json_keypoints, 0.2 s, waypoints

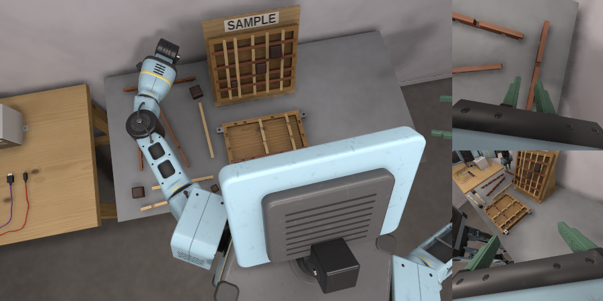R 531 -314 350, 5 81 -58, 100 -9 -3, 110. L 468 647 79, -20 35 -92, 87 49 -1, 27. Base. Camera 59 201 1113, 21 7 -98, 32 -95 0
{"right": {"points": [524.7, -411.6, 419.0, 466.4, -308.0, 351.8, 595.8, -319.5, 347.7]}, "left": {"points": [492.5, 605.5, 188.6, 488.8, 658.6, 78.5, 447.9, 635.7, 78.8]}, "base": [0.0, 0.0, 0.000]}

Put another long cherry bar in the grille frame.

{"right": {"points": [524.6, -411.6, 419.0, 466.3, -308.0, 351.9, 595.7, -319.5, 347.7]}, "left": {"points": [501.5, 629.9, 175.3, 498.0, 683.9, 65.7, 457.1, 661.0, 65.7]}, "base": [-0.2, 0.0, 0.000]}
